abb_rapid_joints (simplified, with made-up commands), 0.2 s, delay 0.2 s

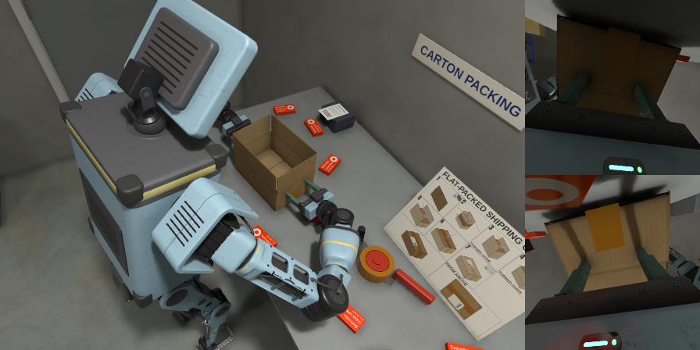R joints 46 48 -58 89 143 -52 79, 439 -134 89, 5 98 -18, -100 4 -5, 80. L joints 50 45 -57 78 144 -65 78, 456 160 87, -4 -98 -17, 100 -4 3, 80. Torso joints 505. Base. Camera -176 -626 1066, 43 49 -76, 76 -65 2
T_ROB_R: MoveAbsJ [46.5,48.3,-58.2,88.6,143.3,-51.7,79.2], v10, fine, tool0;
T_ROB_R: g_MoveTo 80.0;
T_ROB_L: MoveAbsJ [49.8,45.3,-57.1,77.7,143.6,-64.6,77.9], v10, fine, tool0;
T_ROB_L: g_MoveTo 80.0;
Set_torso [504.5];
Set_base [0.0,0.0,0.0];

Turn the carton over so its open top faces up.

T_ROB_R: MoveAbsJ [45.7,47.0,-58.4,87.3,143.6,-51.0,79.4], v30, fine, tool0;
T_ROB_R: g_MoveTo 79.8;
T_ROB_L: MoveAbsJ [49.8,43.8,-58.2,75.9,143.7,-65.2,78.0], v40, fine, tool0;
T_ROB_L: g_MoveTo 79.9;
Set_base [0.1,0.0,0.0];
